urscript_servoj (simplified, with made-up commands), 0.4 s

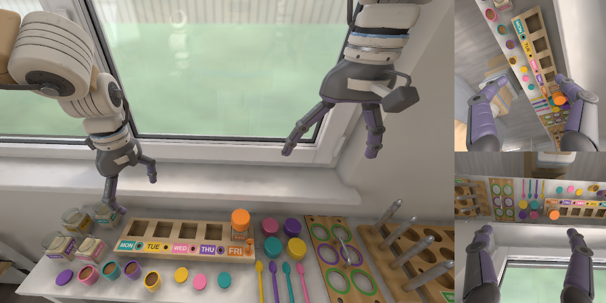R joints 147 8 -118 83 -84 56 63, 375 -164 446, 0 0 -100, 0 100 0, 126, tips 0 -74 146, 0 74 147. L joints 134 26 -123 108 -66 32 -32, 379 228 301, 0 -1 -100, 94 -34 0, 82, tips 0 51 146, 0 -48 147. Torso joints 523. Base. Camera 107 5 645, 79 4 -61, 5 -100 0
right: servoj([2.5609, 0.1474, -2.0677, 1.4477, -1.4611, 0.9809, 1.1009])
right: rq_move(0)
right: set_thumb([0.000, -0.074, 0.146])
right: set_index([0.000, 0.074, 0.147])
left: servoj([2.3311, 0.4484, -2.1484, 1.8852, -1.1532, 0.5591, -0.5515])
left: rq_move(90)
left: set_thumb([0.000, 0.051, 0.146])
left: set_index([0.000, -0.048, 0.147])
set_torso([0.523])
set_base([0.000, 0.000, 0.0000])

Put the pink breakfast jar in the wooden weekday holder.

right: servoj([2.5614, 0.1456, -2.0691, 1.4460, -1.4623, 0.9823, 1.0988])
left: servoj([2.2192, 0.7049, -2.2419, 1.9929, -1.1615, 0.3317, 0.0042])
left: rq_move(132)
left: set_thumb([0.000, 0.046, 0.146])
left: set_index([0.000, -0.043, 0.147])
set_base([0.000, 0.000, 0.0001])
